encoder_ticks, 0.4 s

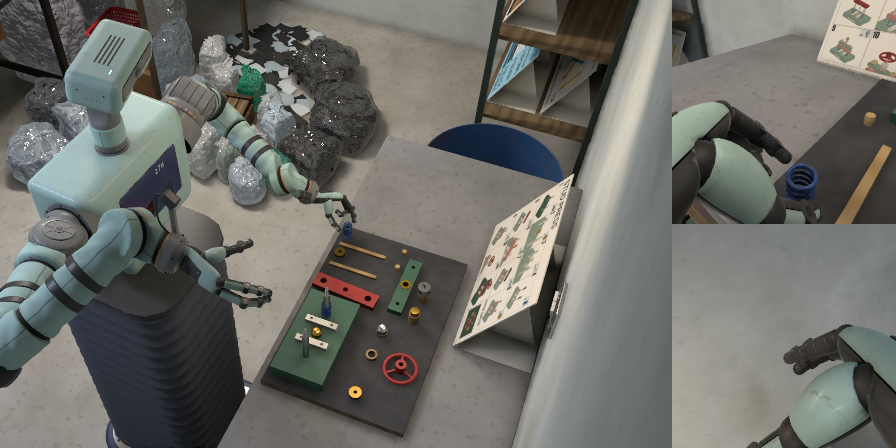R joints 82 88 -35 123 -136 82 -64, 463 -219 662, 65 71 -28, 71 -69 -9, 81, tips 13 -10 103, 18 89 104, 3 90 105. L joints -28 46 -12 116 -7 -46 143, 326 408 63, 64 -31 -70, -44 -90 0, 23, tips 13 -15 104, 12 -65 106, 5 -36 62. Torso joints 408. Base. Camera 892 -830 1608, -29 60 -75, 90 44 1
2984,3047,1647,3443,497,2977,1316,81,13,-10,103,18,89,104,3,90,105,1729,2576,1917,3364,1971,1521,3679,23,13,-15,104,12,-65,106,5,-36,62,408,0,0,2048

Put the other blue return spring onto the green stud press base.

2984,3047,1647,3443,497,2977,1316,81,13,-10,103,18,89,104,3,90,105,1744,2563,1908,3345,1963,1525,3675,24,13,-14,104,12,-65,106,5,-37,62,408,0,0,2048
